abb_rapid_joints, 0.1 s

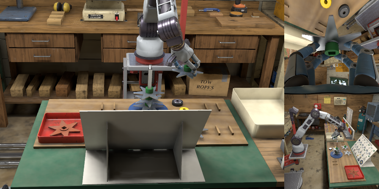R joints -1 32 90 28 83 132, 785 127 220, -36 46 -81, -78 -63 -1, 60, tips 18 -37 146, 18 38 146, -18 14 142, -18 -14 142. Torso joints 422. Base. Camera 2215 -193 844, -88 7 -47, 7 100 3
MoveAbsJ [-1.2,32.2,89.8,28.1,82.6,132.3], vmax, fine, tool0;
g_MoveTo 59.7;
Set_thumb [18.2,-37.3,146.2];
Set_index [18.4,38.5,146.4];
Set_middle [-18.4,14.5,142.1];
Set_ring [-18.4,-14.1,141.9];
Set_torso [421.8];
Set_base [0.0,0.0,0.0];

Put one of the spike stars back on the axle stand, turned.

MoveAbsJ [0.7,34.0,80.7,20.7,95.0,122.5], vmax, fine, tool0;
g_MoveTo 44.8;
Set_thumb [18.1,-20.6,143.2];
Set_index [18.4,13.5,141.2];
Set_middle [-18.4,14.4,142.1];
